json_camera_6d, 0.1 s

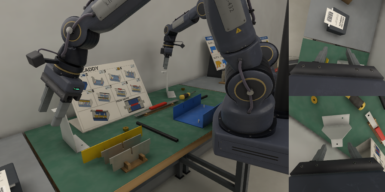R 135 -193 1284, -13 94 30, -2 30 -95, 66. L -246 48 514, -44 87 23, -72 -50 48, 58. Base. Camera 1253, -6 -95 -30
{"right": {"position": [0.135, -0.193, 1.284], "rotation": [0.991, 0.131, 0.020, -0.021, 0.304, -0.952], "gripper": 0.066}, "left": {"position": [-0.246, 0.048, 0.514], "rotation": [-0.535, -0.044, -0.844, -0.721, -0.497, 0.483], "gripper": 0.058}, "base": [0.000, 0.000, 0.000]}

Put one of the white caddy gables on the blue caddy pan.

{"right": {"position": [0.127, -0.184, 1.286], "rotation": [0.995, -0.085, -0.048, -0.020, 0.305, -0.952], "gripper": 0.066}, "left": {"position": [-0.246, 0.048, 0.515], "rotation": [-0.535, -0.043, -0.844, -0.721, -0.496, 0.483], "gripper": 0.058}, "base": [0.000, 0.000, 0.000]}
